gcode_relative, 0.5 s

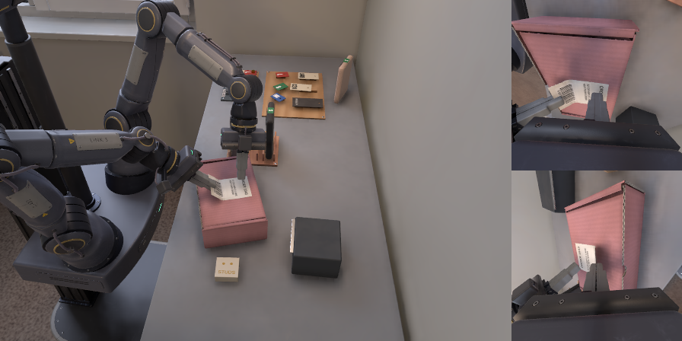R 376 -25 101, 67 24 -71, -66 -24 -71, 0. L 447 25 102, 1 -44 -90, 95 28 -12, 0. Base. Camera 612 -760 876, -11 72 -69, 99 16 0

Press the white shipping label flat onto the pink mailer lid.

T1 G91 G1 X0.0 Y0.3 Z-0.6
T2 G91 G1 X1.0 Y-1.7 Z-14.0 A0.0 B0.0 C0.0 S0.4
